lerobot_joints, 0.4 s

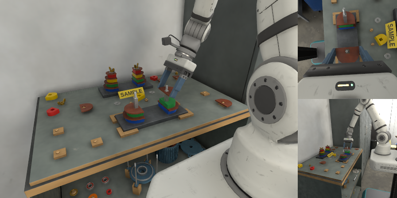R joints 21 24 127 40 47 39, 445 -35 108, 1 50 -87, 100 -4 -1, 74. Torso joints 507. Base. Camera -33 296 372, 78 -42 -46, -48 -88 -1
{"j1.pos": 21.0, "j2.pos": 24.1, "j3.pos": 126.9, "j4.pos": 39.6, "j5.pos": 47.5, "j6.pos": 39.4, "grip.pos": 67, "t1.pos": 506.7, "forward.pos": 0.0, "left.pos": 0.0, "turn_left.pos": 0.0}

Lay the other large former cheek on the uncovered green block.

{"j1.pos": 20.9, "j2.pos": 28.8, "j3.pos": 127.5, "j4.pos": 43.0, "j5.pos": 43.4, "j6.pos": 34.6, "grip.pos": 58, "t1.pos": 506.7, "forward.pos": 0.0, "left.pos": 0.0, "turn_left.pos": 0.0}
